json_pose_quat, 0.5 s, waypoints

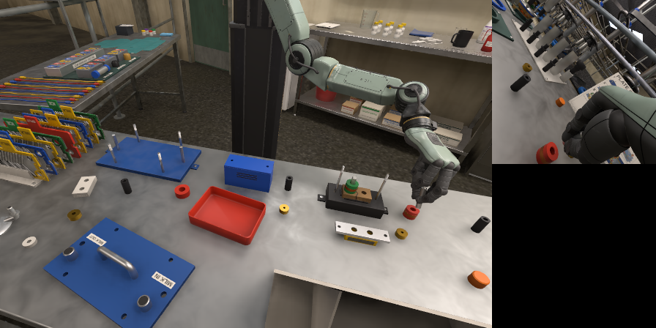R 544 538 75, 39 -12 -91, 86 41 32, 0, tips 19 47 148, 30 58 149, 7 68 150, -14 51 67. Camera 1079 192 518, -77 -16 -62, -21 98 2
{"arm": {"position": [0.544, 0.538, 0.075], "rotation": [0.201, 0.539, 0.815, 0.061], "gripper": 0.000, "thumb": [0.019, 0.047, 0.148], "index": [0.030, 0.058, 0.149], "middle": [0.007, 0.068, 0.150], "ring": [-0.014, 0.051, 0.067]}}

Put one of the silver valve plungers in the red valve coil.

{"arm": {"position": [0.542, 0.538, 0.068], "rotation": [0.070, 0.550, 0.832, -0.027], "thumb": [0.020, 0.053, 0.146], "index": [0.030, 0.057, 0.149], "middle": [0.007, 0.063, 0.148]}}
